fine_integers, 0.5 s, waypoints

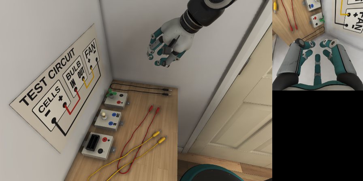R 604 -94 1172, 53 -8 -84, 46 -81 37, 34, tips 0 -25 147, 23 -7 146, 15 21 147, -15 20 146, -23 -8 146. Camera 464 326 1452, 33 -61 -72, -88 -47 -1
60420,-9409,117242,26707,8355,7368,3418,0,-2490,14668,2307,-747,14609,1490,2062,14678,-1453,2025,14608,-2318,-766,14614

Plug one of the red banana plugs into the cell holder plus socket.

60396,-9383,105274,26708,8358,7360,3398,0,-2503,14673,2338,-769,14623,1463,2062,14624,-1465,2060,14622,-2349,-784,14629
